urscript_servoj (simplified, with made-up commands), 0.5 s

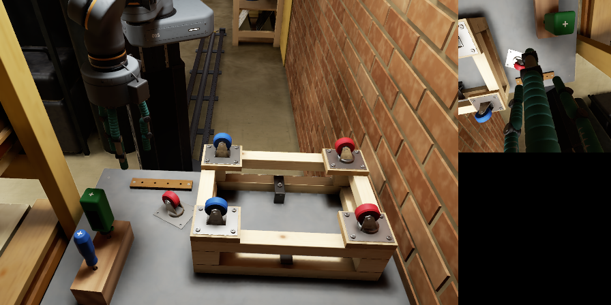R joints 29 -11 46 70 -21 74 -44, 634 -224 298, 1 -2 -100, 10 -99 2, 66. Torso joints 854. Base. Camera 1233 -269 775, -69 33 -65, 42 91 1
servoj([0.5124, -0.1948, 0.8043, 1.2259, -0.3727, 1.2882, -0.7753])
rq_move(123)
set_torso([0.854])
set_base([0.000, 0.000, 0.0000])

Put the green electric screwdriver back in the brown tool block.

halt
